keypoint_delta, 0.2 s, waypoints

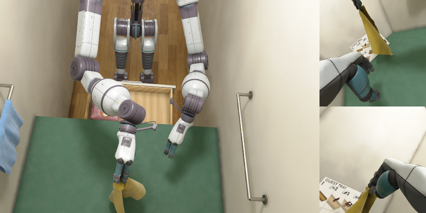R -15 1123 270, -13 72 -68, -14 -70 -70, 0, tips 16 45 154, 30 58 153, 6 66 155. L 213 1393 505, -7 98 -17, 35 18 92, 70, tips 21 -13 153, 30 -103 155, 6 -103 155. Base. Camera 2385, 10 88 46, 99 -11 0

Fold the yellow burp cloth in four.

R498512505501503503501503503t508530489i498486494m501489494 L500500500502501505499500496t500500500i500500500m500500500 B500500500
